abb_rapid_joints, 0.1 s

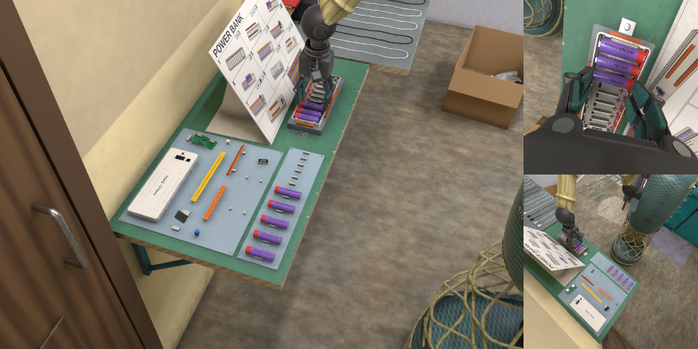R joints 155 23 -7 116 -29 -38 -67, 631 -412 53, 1 0 -100, 96 -28 1, 64. Torso joints 520. Camera 650 665 926, 8 -67 -74, -100 -9 -3
MoveAbsJ [154.8,23.4,-6.9,115.7,-29.4,-38.4,-66.7], vmax, fine, tool0;
g_MoveTo 63.7;
Set_torso [519.6];

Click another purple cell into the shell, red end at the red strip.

MoveAbsJ [154.3,23.4,-6.9,115.7,-29.5,-38.0,-66.7], vmax, fine, tool0;
g_MoveTo 54.0;
